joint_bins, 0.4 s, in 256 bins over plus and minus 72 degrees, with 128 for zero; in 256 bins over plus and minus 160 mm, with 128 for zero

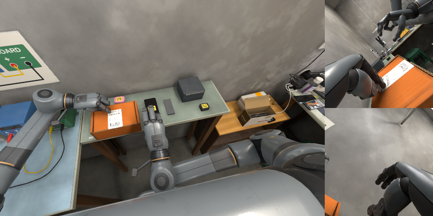R joints 25 38 -92 115 -77 -97 105, 399 -18 161, 91 -1 -42, 42 -3 91, 50, tips 17 13 124, 27 80 125, 6 80 125, -13 40 66. L joints 19 46 -25 75 -60 73 80, 516 158 93, 8 -51 -86, 4 86 -50, 0, tips 12 -47 121, 23 -47 124, 6 -44 70, -13 -41 62. Torso joints 729. Base. Head -12 55. Camera 120 -14 621, 56 -11 -82, -20 -98 0

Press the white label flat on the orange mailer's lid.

128 128 128 128 128 128 128 133 128 128 128 128 128 128 128 128 128 128 128 128 127 128 128 129 128 128 128 0 129 124 127 128 132 126 128 128 129 128 129 130 128 128 128 128 128 128
